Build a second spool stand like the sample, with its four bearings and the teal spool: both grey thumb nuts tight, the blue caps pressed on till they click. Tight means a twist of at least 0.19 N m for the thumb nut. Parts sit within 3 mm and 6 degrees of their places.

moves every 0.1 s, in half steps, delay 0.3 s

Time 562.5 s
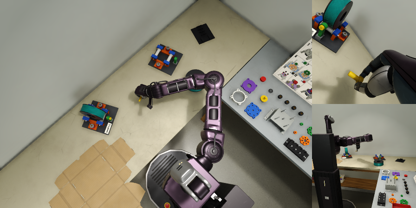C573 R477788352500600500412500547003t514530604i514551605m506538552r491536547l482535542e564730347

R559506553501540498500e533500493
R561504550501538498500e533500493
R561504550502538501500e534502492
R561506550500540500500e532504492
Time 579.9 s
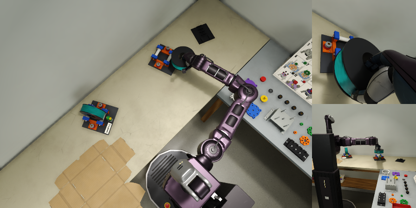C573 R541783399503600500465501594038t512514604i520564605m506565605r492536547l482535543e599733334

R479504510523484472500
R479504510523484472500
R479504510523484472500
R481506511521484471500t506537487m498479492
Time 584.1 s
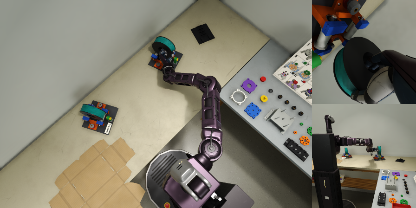C573 R517790425546499589415527545038t512514604i520564605m505565605r491536547l482535543e563743347

R501508496503498499500
R501508496503498499500
R499508497
R499506497
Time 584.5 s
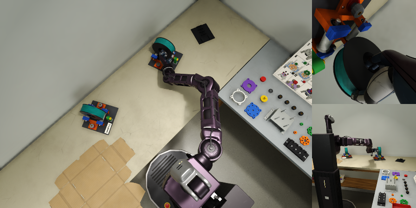C573 R517792426546498589415526545038t512514604i520564605m505565605r491536547l482535543e561744347

R499506497504500501500
R501508496
R501508496
R501506496
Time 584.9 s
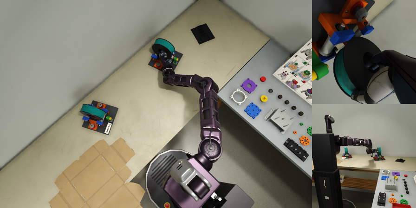C573 R517795426545497589414527545038t512514604i520564605m505565605r491536547l482535543e560746347

R499506497
R499508497
R501508496
R501504496
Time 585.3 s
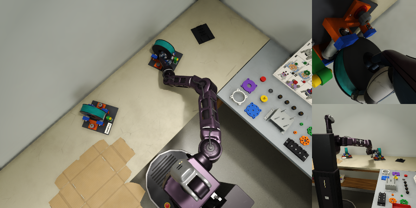C573 R517797426545495589415526545038t512514604i520564605m505565605r491536547l482535543e559748346

hold
hold
hold
R499496497502500501500
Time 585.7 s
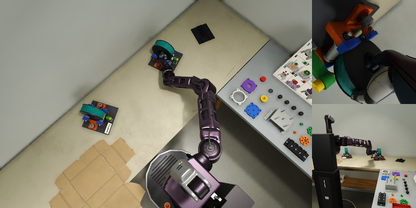C573 R517799426545495589414526545039t512513604i520564605m505565605r491536547l482535543e558749346

hold
hold
hold
hold
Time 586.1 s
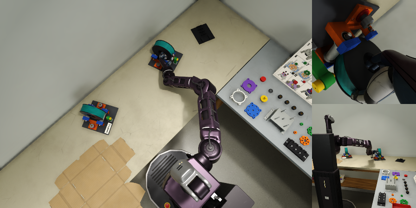C573 R517799426545495589414525545039t512513604i520564605m505565605r491536547l482535543e558749346

hold
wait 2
R499498497t504528492i499486497m500485495
Rt501508499i500496500m500495499
Rt500499500i500501500m500501500
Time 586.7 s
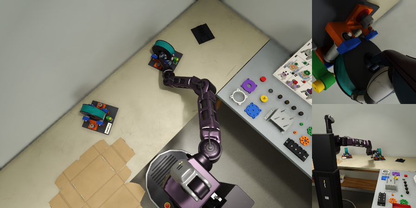C573 R517799426545495589414525545039t512513604i520564605m505565605r491536547l482535543e558749346

Rt500497500i500504500m499504500
Rt500495500i500506500m499506500
Rt500491500i500511500m499511500r500500501l500499501
Rt500493500i500506500m500507500r500498505l501498504
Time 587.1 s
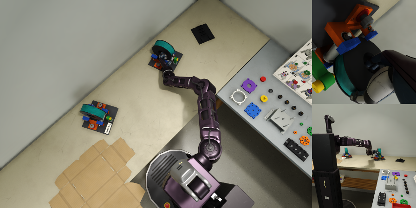C573 R517799426545495589414525545042t513511605i519565606m505566605r491536547l482535543e558750346

Rt500497500i500502500m501502500r500499504l500499503
R499498494498500499500t500501500r500498504l501499505
R492500480t500502500r500499504
R482502462498500499500m500499500r500499504l501499503
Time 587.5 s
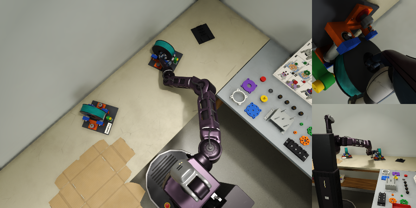C573 R517799426545495589414525545059t513503605i519574606m505575605r491535550l482534545e558750346

R473502444t500501500r500501503l500499502
R467502430r500500501l500500501
R462502423r500500501l500500501
R463502425e483500501
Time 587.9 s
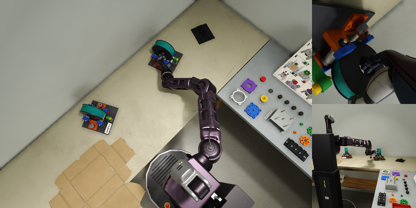C573 R515800421545496589414526545056t513505605i519573606m505573605r491533554l482533549e558749346

R471496442
R478492457
R479492462500500500500e503520495
R482488466e526550486
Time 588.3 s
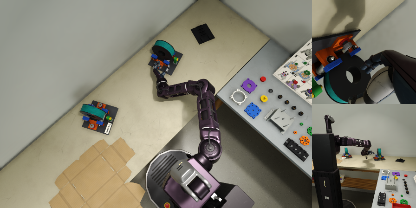C573 R507800406545496589414526544055t513505605i519573606m505573605r491533555l482533550e557750346

R494468480e542540487
R503448492e540514493
R501460498503500499500e521502497
R498484499
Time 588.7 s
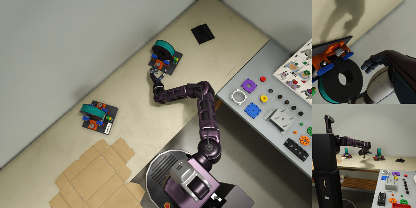C573 R504798399545497589414527544055t513505605i519573606m505573605r491533556l482533550e558754345

hold
hold
hold
hold
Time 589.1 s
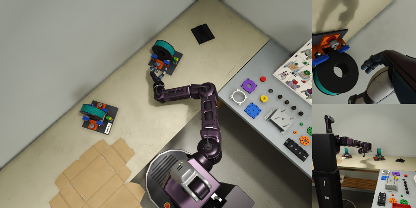C573 R504792399545496589414526545055t513505605i519573606m505573605r491533556l482533550e563756344

hold
R499500497
hold
R499500497
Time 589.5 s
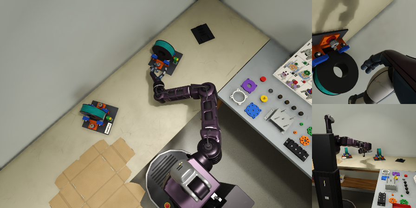C573 R504792399545496589414526545055t513505605i519573606m505573605r491533556l482533550e563756344

hold
hold
hold
hold
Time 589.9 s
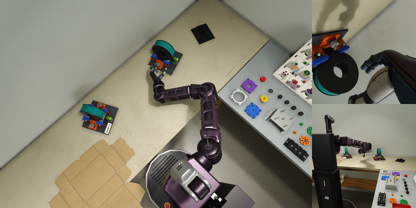C573 R504792399545496589414526545055t513505605i519573606m505573605r491533556l482533550e563756344

done
